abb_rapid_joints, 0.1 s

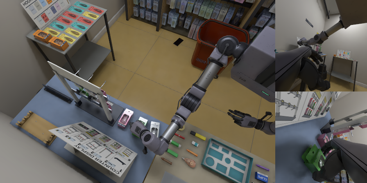R joints 48 -5 38 -47 -101 63, 576 -341 33, -48 -15 -87, 30 -95 0, 59, tips 15 10 124, 24 84 125, 5 84 125, -11 40 66, -27 38 60. L joints -60 14 138 100 -60 -56, 80 38 53, -16 -87 -47, -76 41 -50, 63, tips 15 -8 124, 24 -86 126, 5 -86 125, -11 -40 66, -27 -38 59. Torso joints 428. Base. Camera 799 -138 1072, -35 -33 -88, -69 73 -1
T_ROB_R: MoveAbsJ [47.6,-4.9,37.5,-47.2,-100.8,63.5], vmax, fine, tool0;
T_ROB_R: g_MoveTo 59.2;
T_ROB_R: Set_thumb [14.9,9.8,124.2];
T_ROB_R: Set_index [23.8,83.8,125.3];
T_ROB_R: Set_middle [5.0,84.2,125.3];
T_ROB_R: Set_ring [-11.3,40.2,65.8];
T_ROB_R: Set_little [-27.0,37.5,59.5];
T_ROB_L: MoveAbsJ [-60.2,13.6,138.1,99.6,-60.3,-55.6], vmax, fine, tool0;
T_ROB_L: g_MoveTo 63.1;
T_ROB_L: Set_thumb [14.8,-7.7,124.4];
T_ROB_L: Set_index [24.0,-85.7,125.5];
T_ROB_L: Set_middle [5.0,-85.9,125.4];
T_ROB_L: Set_ring [-11.3,-39.6,65.7];
T_ROB_L: Set_little [-27.1,-37.6,59.3];
Set_torso [428.4];
Set_base [0.0,0.0,0.0];

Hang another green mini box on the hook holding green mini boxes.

T_ROB_R: g_MoveTo 51.4;
T_ROB_R: Set_thumb [14.9,14.1,124.2];
T_ROB_R: Set_index [23.9,79.0,125.3];
T_ROB_R: Set_middle [5.0,79.3,125.3];
T_ROB_R: Set_ring [-11.5,40.2,65.9];
T_ROB_R: Set_little [-27.2,37.5,59.3];
T_ROB_L: g_MoveTo 62.9;
T_ROB_L: Set_thumb [14.9,-7.7,124.5];
T_ROB_L: Set_index [23.6,-85.4,125.5];
T_ROB_L: Set_middle [5.0,-86.5,125.4];
T_ROB_L: Set_ring [-11.5,-39.6,65.8];
T_ROB_L: Set_little [-27.3,-37.6,59.4];
Set_base [-0.1,-0.2,0.0];
